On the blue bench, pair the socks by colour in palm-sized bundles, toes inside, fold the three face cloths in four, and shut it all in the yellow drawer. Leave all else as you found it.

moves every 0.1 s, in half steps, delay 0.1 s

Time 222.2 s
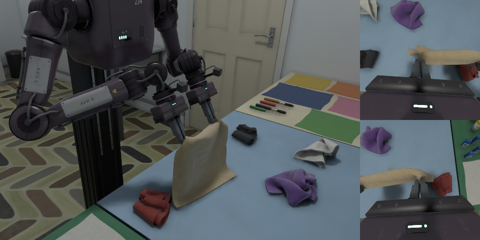C525 R503608445539587469438500421004e402585426 L530608479539587469438500421004e497589582

R498450501e502460503 L498450501e497462492
R498456501e499460503 L499456503e501460497
R498460501e498460501 L499460503e504458499
R498460501e498460501 L498460501500498500500e502460499
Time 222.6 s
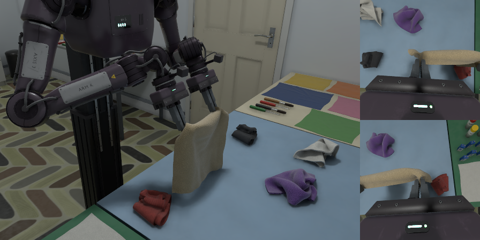C525 R503597445539587469438500421004e402576427 L530597479539587469438500421004e496580581

R497458499e498460501 L498458501e501460497
R497460499e498460501 L498460501e502460499
R498460501e500460500 L498460501e502460499
R498462501e500460500 L499462503e503458501
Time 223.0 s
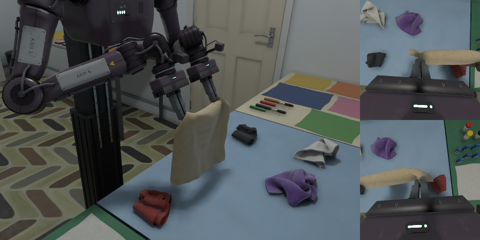C525 R503589445539587469438500421004e402567427 L529589479539587469439500421004e496570581

R498470501e496458498 L499470503e506456505
R498484501e496474501 L497484502e505472504
R498494501 L498494501e502492499
Le499504498
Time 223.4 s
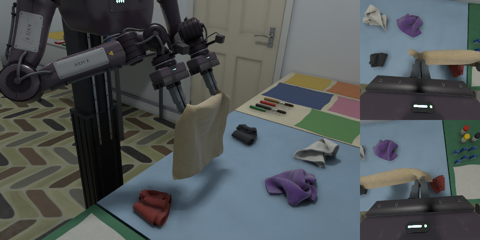C525 R503584445539587469438500421004e402558426 L529584479539587469439500421004e497562582

hold
hold
hold
hold
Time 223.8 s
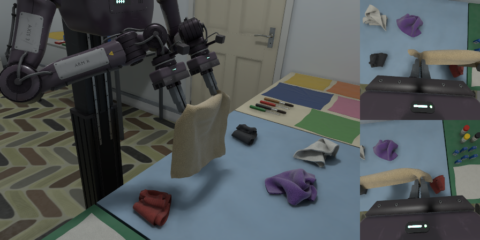C525 R503583445539587469438500421004e402559426 L530584479539587469439500421004e497562582

hold
hold
hold
hold
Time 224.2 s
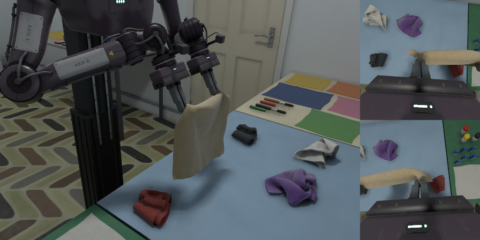C525 R503583445539587469438500421004e402559426 L530583479539587469439500421004e497562582

hold
hold
hold
hold
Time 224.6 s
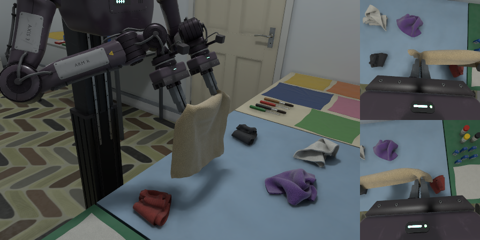C525 R503583445539587469438500421004e402559426 L530583479539587469439500421004e497562582

hold
hold
hold
hold
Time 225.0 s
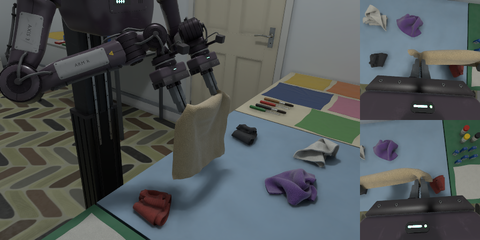C525 R503583445539587469438500421004e402559426 L530583479539587469439500421004e497562582

hold
hold
hold
hold
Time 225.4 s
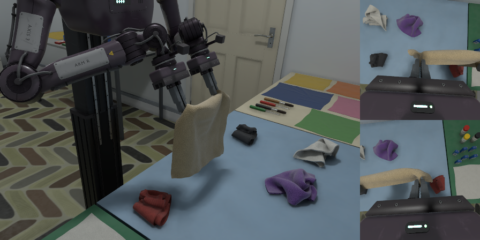C525 R503583445539587469438500421004e402559426 L530583479539587469439500421004e497562582

hold
hold
hold
hold
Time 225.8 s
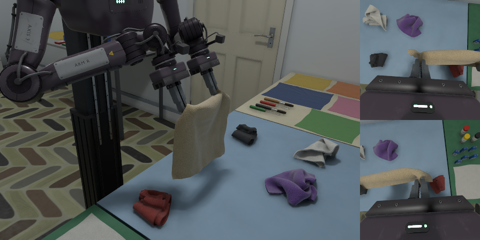C525 R503583445539587469438500421004e402559426 L530583479539587469439500421004e497562582

hold
hold
R527496504499494498500 L520496508499494498500
R558494507499488498500 L542494515499488498500
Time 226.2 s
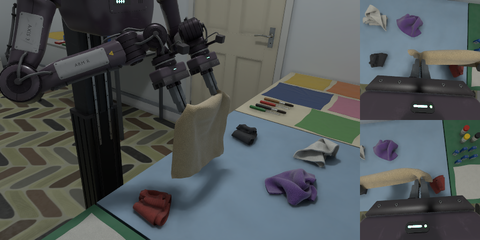C525 R504583445539587469439500421004e402559426 L530583479540587469439500421004e497562582

R571494508499486498500 L550496517500486500500
R568494507499484498500 L552496516501484497500
R567494505498484497500 L550494517501484497500
R567494505499486496500 L550492517499486498500
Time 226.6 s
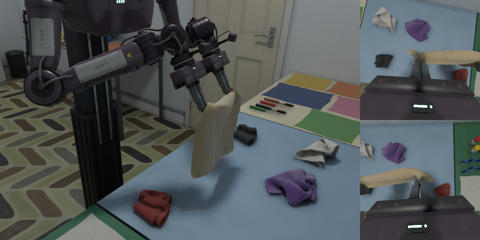C525 R519582446543586474448500415004e412564434 L542583483544586474448500415004e495563580

R565492507501486497500 L546494514499486498500
R563492508499486498500 L546494514499486496500
R565492507498486497500 L550492517499486496500
R567494505498486497500 L550492517499486498500
